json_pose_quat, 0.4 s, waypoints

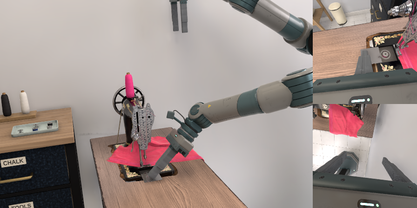R 635 -343 1218, 0 0 -100, 0 -100 0, 128. L 900 137 777, 71 0 -70, 0 -100 0, 0. Camera 1127 1382 1334, -20 -95 -24, -97 22 -8
{"right": {"position": [0.635, -0.343, 1.218], "rotation": [0.000, 1.000, 0.000, -0.001], "gripper": 0.128}, "left": {"position": [0.900, 0.137, 0.777], "rotation": [0.001, -0.923, 0.003, -0.385], "gripper": 0.000}}

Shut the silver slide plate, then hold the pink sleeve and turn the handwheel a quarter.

{"left": {"position": [0.900, 0.102, 0.773], "rotation": [0.000, -0.924, -0.002, -0.382]}}
